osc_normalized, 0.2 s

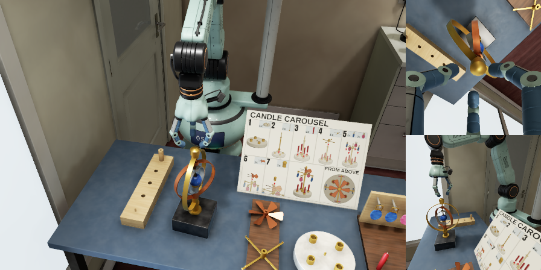R 495 17 1172, -1 1 -100, 99 15 -1, 47, tips 0 -31 146, 28 16 146, -27 15 146. Base. Camera 1247 172 1769, -79 -13 -60, -17 98 1

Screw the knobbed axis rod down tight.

[0.011, 0.017, -0.067, 0.000, 0.000, 0.000, 0.43, 0.000, 0.006, 0.000, -0.007, -0.005, 0.000, 0.000, 0.000, 0.000, 0.000, 0.000, 0.000]
